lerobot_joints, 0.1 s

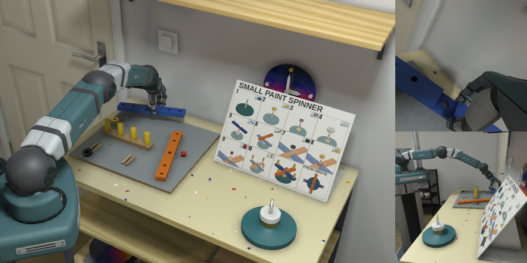R joints -55 76 42 25 2, 495 652 68, -2 1 -100, 59 81 0, 30, tips 15 23 124, 20 67 125, 4 69 125. Torso joints 741. Camera 171 -995 1135, 23 78 -57, 96 -27 2
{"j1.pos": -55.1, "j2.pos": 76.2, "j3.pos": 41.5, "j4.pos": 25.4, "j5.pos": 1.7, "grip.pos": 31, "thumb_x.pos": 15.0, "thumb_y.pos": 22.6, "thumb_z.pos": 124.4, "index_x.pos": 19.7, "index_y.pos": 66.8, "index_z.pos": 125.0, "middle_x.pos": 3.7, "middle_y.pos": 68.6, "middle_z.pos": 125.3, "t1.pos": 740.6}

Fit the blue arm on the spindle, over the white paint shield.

{"j1.pos": -53.9, "j2.pos": 70.3, "j3.pos": 49.7, "j4.pos": 23.1, "j5.pos": 2.2, "grip.pos": 16, "thumb_x.pos": 17.0, "thumb_y.pos": 55.6, "thumb_z.pos": 112.4, "index_x.pos": 19.7, "index_y.pos": 46.2, "index_z.pos": 117.8, "middle_x.pos": 4.3, "middle_y.pos": 56.6, "middle_z.pos": 121.2, "t1.pos": 740.8}
